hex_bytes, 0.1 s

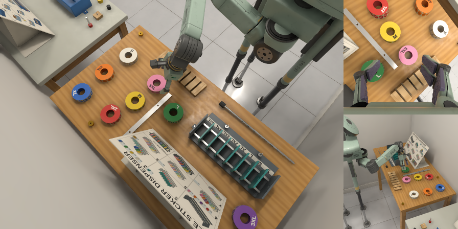R -64 753 425, -40 91 10, -7 -14 99, 98. Base. Camera 904, -3 94 34, 100 3 0

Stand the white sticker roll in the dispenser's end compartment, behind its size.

8B58E987B7A18428BB1E1800800800
